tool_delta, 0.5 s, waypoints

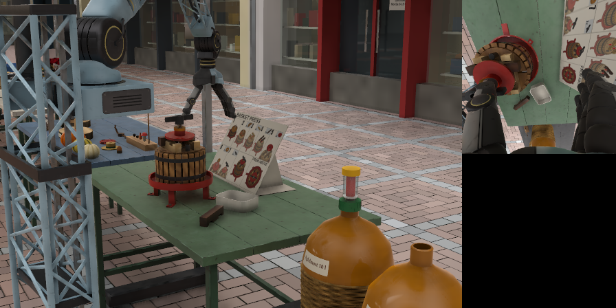R -91 392 2375, 0 100 -1, 93 1 37, 152, tips 0 -95 175, 30 91 178, 0 91 178, -30 91 178. Camera 707, 0 23 97, 100 1 0

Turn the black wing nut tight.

R437452502500501500500t500502501i500501500m500500500r500500500
